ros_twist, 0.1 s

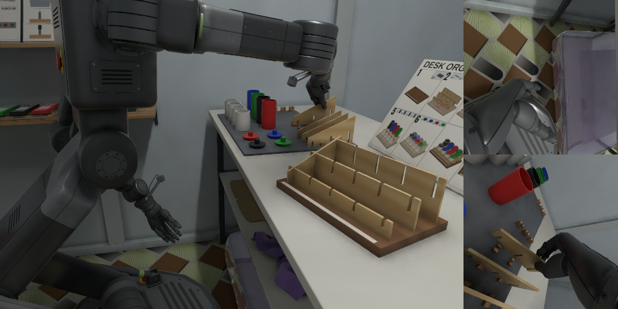R 697 -21 869, 49 -10 -86, 31 95 7, 0, tips 15 41 124, 23 56 125, 6 56 125, -10 41 57, -22 41 51. L 219 193 409, 46 -75 -48, -18 -61 77, 96, tips 15 12 123, 21 -106 124, 4 -106 125, -13 -107 122, -28 -104 102. Base. Camera -132 -796 1091, 48 81 -34, 86 -51 -1

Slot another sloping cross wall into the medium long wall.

right_twist: {linear: {x: -0.086, y: -0.104, z: 0.157}, angular: {x: -0.03, y: 0.04, z: 0.09}}
right_gripper: {position: 0.000}
right_thumb: {thumb_x: 0.000, thumb_y: 0.000, thumb_z: 0.000}
right_index: {index_x: 0.000, index_y: 0.000, index_z: 0.000}
right_middle: {middle_x: 0.000, middle_y: 0.000, middle_z: 0.000}
right_ring: {ring_x: 0.000, ring_y: 0.000, ring_z: 0.000}
right_little: {little_x: 0.000, little_y: 0.000, little_z: 0.000}
left_twist: {linear: {x: 0.000, y: 0.000, z: 0.000}, angular: {x: 0.00, y: 0.00, z: 0.00}}
left_gripper: {position: 0.096}
left_thumb: {thumb_x: 0.000, thumb_y: 0.000, thumb_z: 0.000}
left_index: {index_x: 0.000, index_y: 0.000, index_z: 0.000}
left_middle: {middle_x: 0.000, middle_y: 0.000, middle_z: 0.000}
left_ring: {ring_x: 0.000, ring_y: 0.000, ring_z: 0.000}
left_little: {little_x: 0.000, little_y: 0.000, little_z: 0.000}
cmd_vel: {linear: {x: 0.000, y: 0.000}, angular: {z: 0.00}}
